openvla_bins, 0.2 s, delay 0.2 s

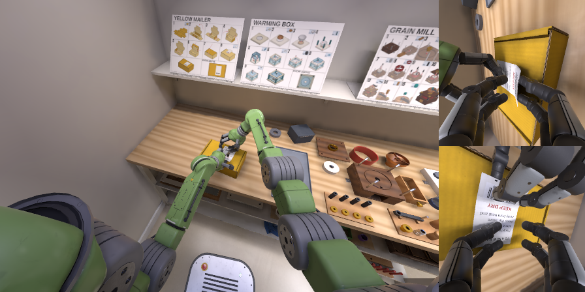R 38 7 843, -50 52 70, -85 -46 -27, 33, tips 18 -24 146, 18 25 147, -18 25 147, -18 -24 146. L 23 60 787, 34 -9 94, -28 94 19, 17, tips 18 18 146, 18 -15 147, -18 -14 146, -18 17 146. Base. Head 10 48. Camera 734, 0 -67 -74

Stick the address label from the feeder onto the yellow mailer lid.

128 128 128 128 128 128 101 128 128 128 128 128 128 128 128 128 128 127 128 128 128 128 128 128 128 15 128 127 128 128 129 128 128 128 128 128 127 128 128 128 128 128 128
